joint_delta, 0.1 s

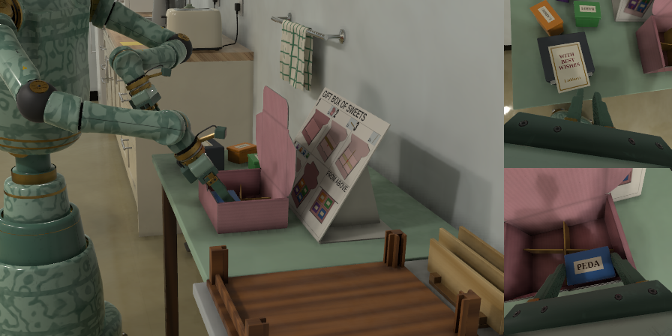R joints 57 34 -61 64 -130 52 -20, 655 -235 850, 52 30 -80, 50 -87 0, 83. L joints 68 23 -95 126 79 -129 -22, 380 68 913, 49 8 -87, 20 -98 2, 18. Torso joints 358. Base. Camera 1128 -1746 1412, -25 92 -30, 96 27 1

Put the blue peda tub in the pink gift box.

R495493501486504489494490 L500500500500500500500500
